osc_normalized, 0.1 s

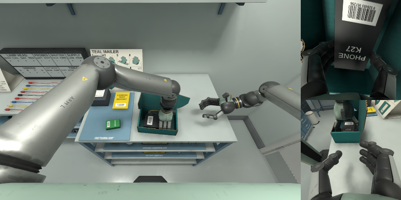R 504 -306 978, 1 88 -47, 100 -1 0, 44, tips 0 -32 145, 23 30 146, 0 30 146, -23 30 147. L 484 -85 877, 0 1 -100, 100 -4 0, 82, tips 0 54 145, 23 -44 147, 0 -45 147, -23 -47 147. Base. Head 0 52. Camera 131 -4 1559, 61 0 -79, 0 -100 0

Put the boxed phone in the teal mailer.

[0.000, 0.000, 0.000, 0.000, 0.000, 0.000, 0.30, 0.000, 0.000, 0.000, 0.000, 0.000, 0.000, 0.000, 0.000, 0.000, 0.000, 0.000, 0.000, 0.000, 0.000, 0.000, 0.000, 0.000, 0.000, 0.00, 0.000, 0.100, 0.009, 0.000, -0.050, 0.006, 0.000, -0.056, 0.006, 0.000, -0.066, 0.006, 0.000, 0.000, 0.000, 0.000, 0.000]
